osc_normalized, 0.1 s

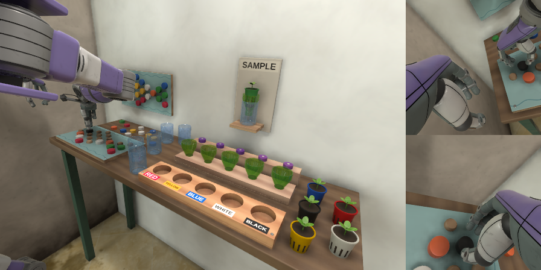R 529 202 846, 0 0 -100, 71 71 0, 30, tips 15 24 124, 24 69 126, 6 69 125, -10 43 56. L 414 331 967, 0 0 -100, -100 1 0, 33, tips 15 -23 124, 24 -70 125, 6 -71 126, -10 -41 65. Base. Camera -195 -610 1189, 89 29 -36, 32 -95 4

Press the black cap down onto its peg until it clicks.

[0.020, 0.019, -0.009, 0.000, 0.000, 0.000, 0.34, 0.000, 0.000, 0.000, 0.000, 0.000, 0.000, 0.000, 0.006, 0.000, 0.000, -0.008, 0.009, 0.000, 0.000, 0.000, 0.000, 0.000, 0.000, 0.32, 0.000, 0.000, 0.000, 0.000, 0.000, 0.000, 0.000, 0.000, 0.000, 0.000, 0.000, 0.000, 0.000, 0.000, 0.000]
